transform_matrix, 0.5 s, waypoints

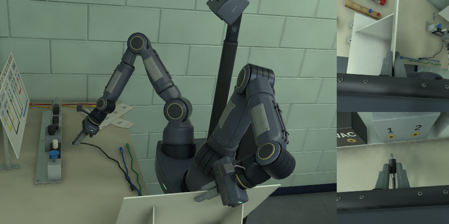R 482 -351 895, 56 -2 -83, -5 -100 0, 13. L 241 487 1203, 56 -43 -71, -3 -87 50, 3. Base. Camera 600 1181 1788, -30 -85 -42, -95 29 10
right matrix: 0.824 -0.047 0.564 0.482 -0.041 -0.999 -0.024 -0.351 0.565 -0.003 -0.825 0.895; gripper: 0.013
left matrix: 0.829 -0.025 0.559 0.241 0.260 -0.867 -0.425 0.487 0.495 0.498 -0.712 1.203; gripper: 0.003
base: 0.000 0.000 0.000

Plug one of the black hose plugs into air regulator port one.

right matrix: 0.823 -0.050 0.566 0.486 -0.041 -0.999 -0.028 -0.350 0.567 0.000 -0.824 0.895; gripper: 0.000
left matrix: 0.834 -0.032 0.551 0.241 0.253 -0.866 -0.432 0.487 0.491 0.499 -0.714 1.203; gripper: 0.000
base: 0.000 0.001 -0.001
